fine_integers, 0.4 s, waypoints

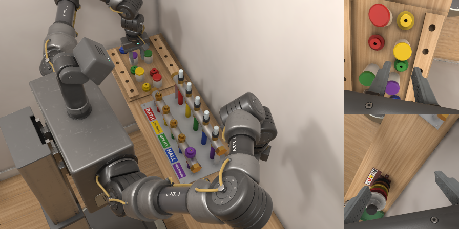R 405 -335 387, 0 0 -100, 76 65 0, 110. L 418 435 131, 1 -1 -100, -99 15 -1, 37. Base. Camera -54 -722 1422, 28 51 -81, 87 -50 -1
40496,-33503,38703,-13202,-28494,25,11000,41818,43467,13083,20440,-23822,176,3650,0,0,0

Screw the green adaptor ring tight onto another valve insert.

40523,-33491,38670,-13203,-28495,38,11000,42213,47555,8444,21326,-23108,69,3650,2,0,-2
